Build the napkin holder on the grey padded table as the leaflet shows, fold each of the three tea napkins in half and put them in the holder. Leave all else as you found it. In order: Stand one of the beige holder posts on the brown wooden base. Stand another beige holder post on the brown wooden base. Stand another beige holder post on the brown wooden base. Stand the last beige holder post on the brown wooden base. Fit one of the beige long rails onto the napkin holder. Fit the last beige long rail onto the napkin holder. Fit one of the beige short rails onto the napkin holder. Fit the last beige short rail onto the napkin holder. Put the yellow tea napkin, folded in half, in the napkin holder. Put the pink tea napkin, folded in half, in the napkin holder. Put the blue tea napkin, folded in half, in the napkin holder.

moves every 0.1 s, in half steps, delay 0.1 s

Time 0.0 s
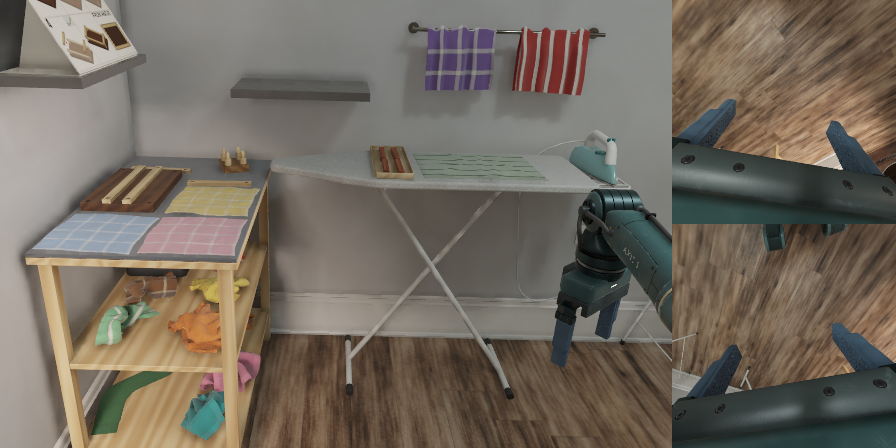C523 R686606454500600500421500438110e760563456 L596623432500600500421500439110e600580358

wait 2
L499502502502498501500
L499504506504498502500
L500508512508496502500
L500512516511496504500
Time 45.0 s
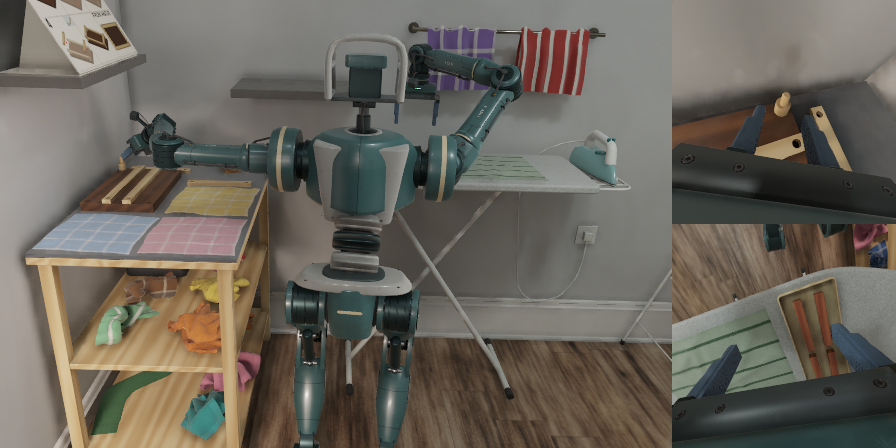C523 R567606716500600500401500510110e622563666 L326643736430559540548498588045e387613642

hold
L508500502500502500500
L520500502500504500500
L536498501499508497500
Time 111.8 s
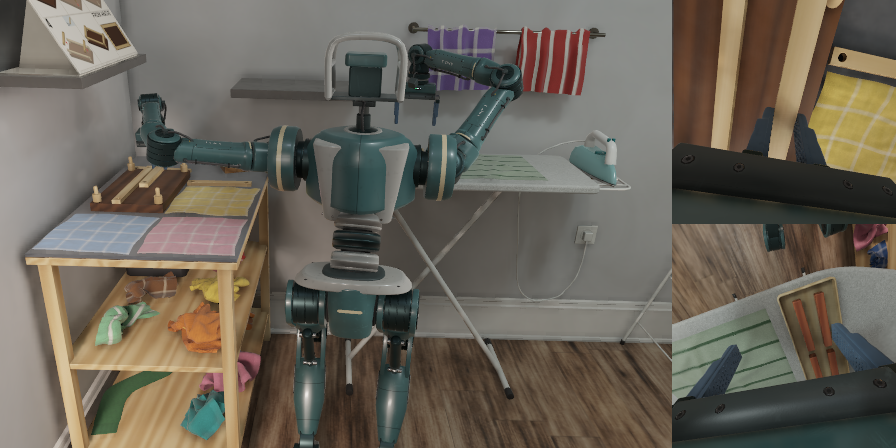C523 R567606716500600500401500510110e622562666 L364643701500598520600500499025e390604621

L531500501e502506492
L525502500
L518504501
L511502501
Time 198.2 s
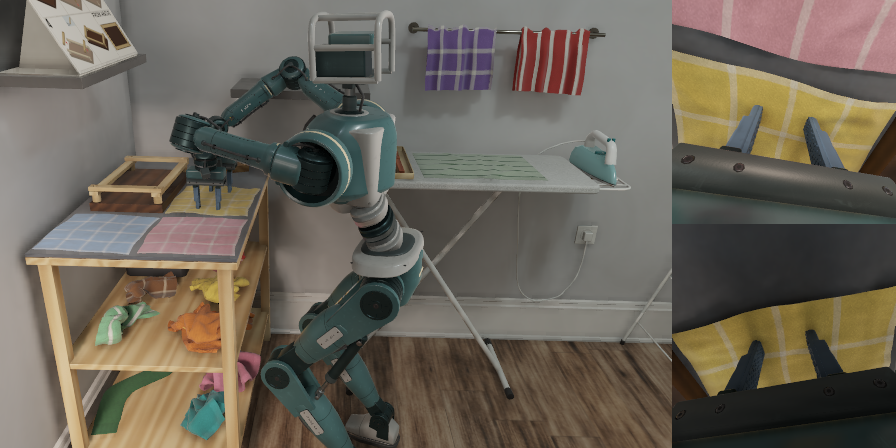C523 R409666707500600500600500497051e468569727 L407664666500600500400500504051e415587594

hold
hold
hold
R500508500500500500496 L500504500500500500496
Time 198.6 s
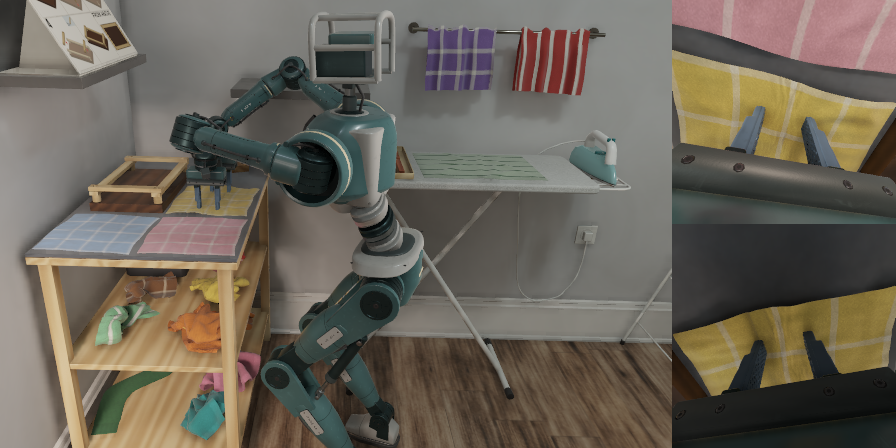C523 R409666707500600500600500497045e468569727 L407664666500600500400500504045e415587594

L500506500
R500506500
hold
R500506500500500500495 L498506499500500500496
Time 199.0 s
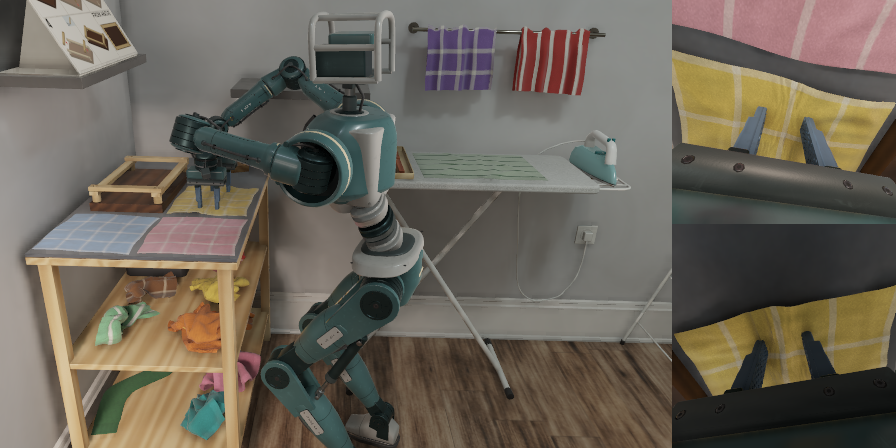C523 R409666707500600500600500497042e468569727 L407664666500600500400500504042e415587594

hold
R500508500
hold
R500506500500500500496 L498506499500500500495
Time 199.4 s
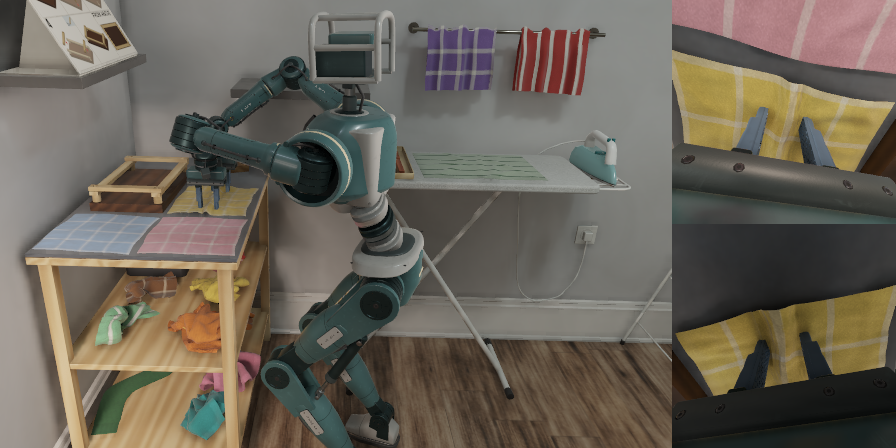C523 R409666707500600500600500497037e468569727 L407664666500600500400500504038e415587594

hold
L498508499
R499508502
R499508502500500500495 L498506499497500501495
hold
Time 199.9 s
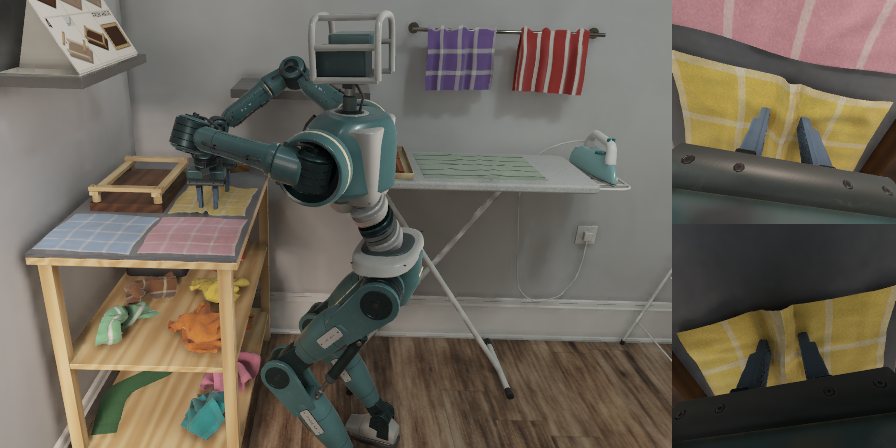C523 R409666707500600500600500497033e468569727 L407664666500600500400500504033e414587594

R500506500
L497508501
R500506500500502500496 L497508501500498500496
hold
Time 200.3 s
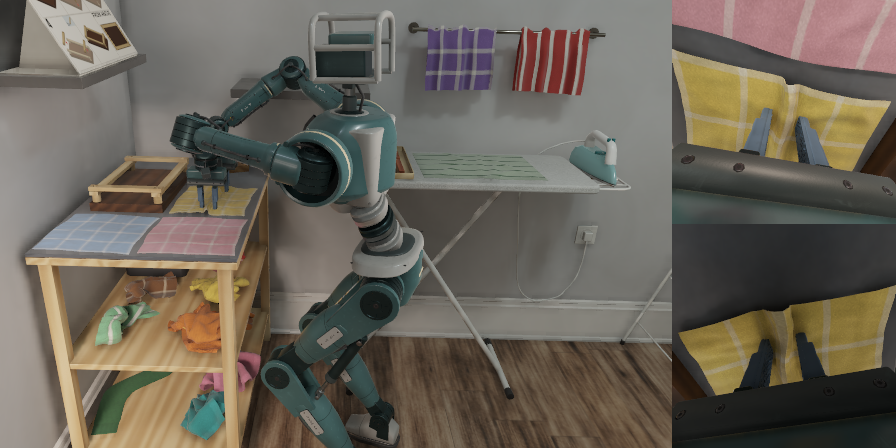C523 R409666707500600500600500497029e468569727 L407664666500600499400500504029e415587595

R497508501 L498506499500500500500
hold
R500508500500500500495 L498506499500500500495
R500506500
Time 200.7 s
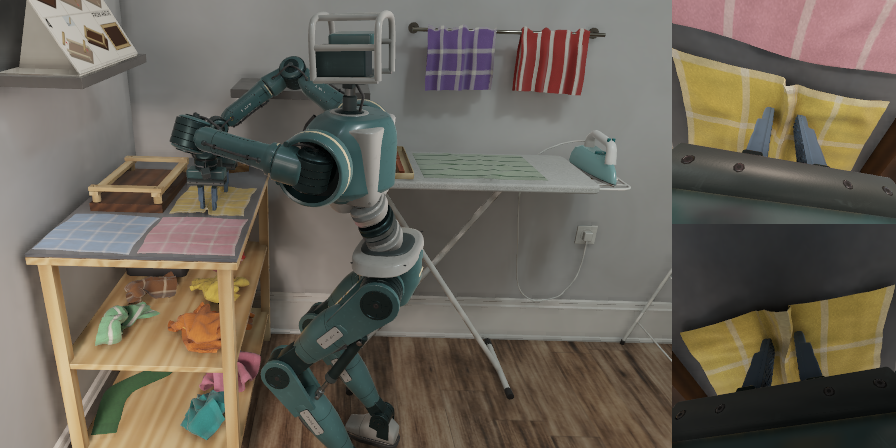C523 R409666707500600500600500496021e468569727 L407664666500600500400500504021e415588595

L498508499
hold
R500508500500500500495 L498506499500500500495
hold
hold
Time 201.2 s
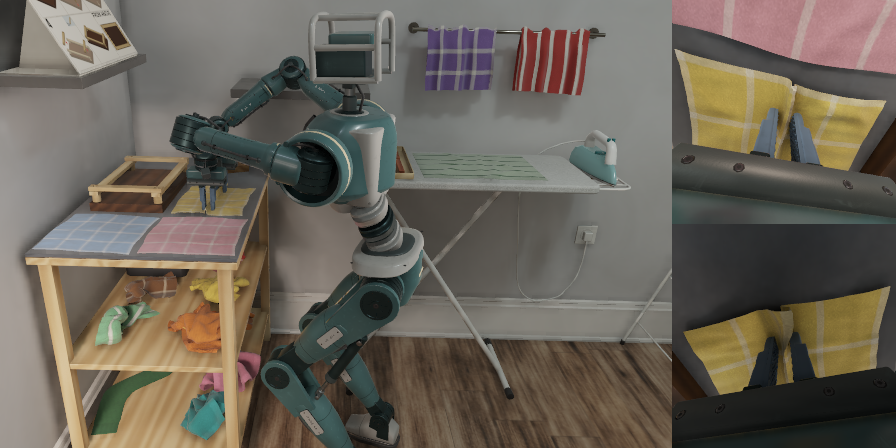C523 R409666707500600501600500496016e468569727 L407664666500600500400500504016e415588594

R497506501 L498508499
R497506501500500500496 L498508499500500500496
hold
R500508500
L498506499
R500506500500500500496 L498506499498500499496
